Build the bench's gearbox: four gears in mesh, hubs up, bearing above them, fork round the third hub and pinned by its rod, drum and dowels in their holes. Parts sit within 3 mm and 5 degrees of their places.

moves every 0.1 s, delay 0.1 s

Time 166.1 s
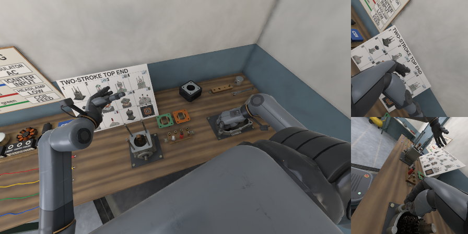C557 R560651334495600504400495504000t516543622i524552625m506549623r487540562e607588251 L438597342562511578574460446096t517513622i529394623m506393625r482393621e427620210

R503514499t507536477i498478488m500483488r500500497
R503516500t510546465i498471483m500477483r500501498
R504517500t510544467i498471483m500476483r500501498
R505518499m500477484
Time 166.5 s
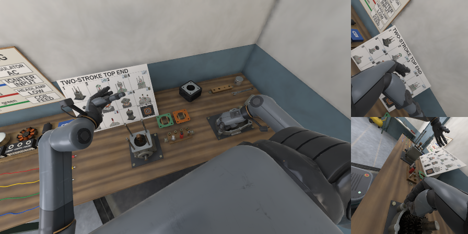C557 R561653335495600504400495504000t516546621i524552625m506547622r487541559e607589252 L438597342562511578574460446096t517513622i529394623m506393625r482393621e428620211

R503519499r500501498
R501518499 L502501503
R503518500r500501499
R506518502
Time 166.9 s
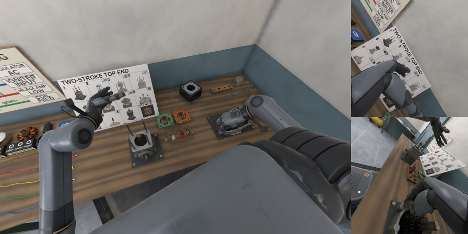C557 R561653335495600505400495504000t516547621i524552625m506546622r487542557e607589252 L438597342562510578574460446096t517513622i529394623m506393625r482393621e428620211

R505519500
R504518498
R503518498
R503518500
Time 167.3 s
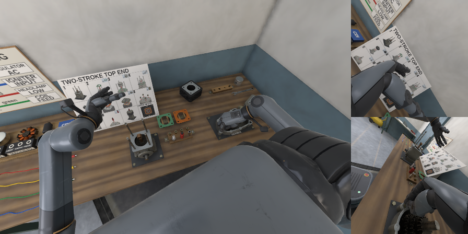C557 R562653335495600505400495504000t516547620i524552625m506546622r486543557e607589252 L438597342562510578574460446096t517513622i529394623m506393625r482393621e428620211

hold
hold
hold
hold
R501511500
